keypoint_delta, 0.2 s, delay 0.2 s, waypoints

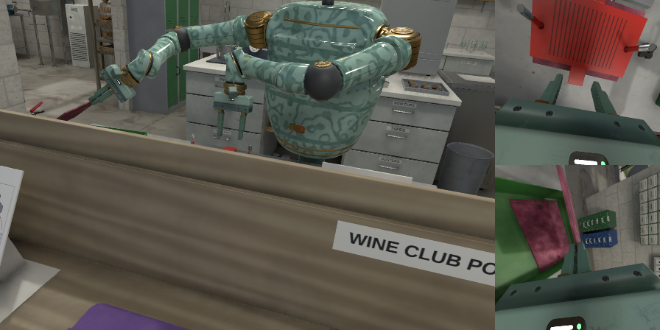R -468 349 1168, -81 57 -11, -58 -80 11, 3. L -26 399 1073, -5 98 -17, -96 0 28, 55. Base. Camera 527, 3 42 91, 100 -7 0

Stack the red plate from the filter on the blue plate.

R499555503496495498502502497 L498539494501501501501500501 B500500500
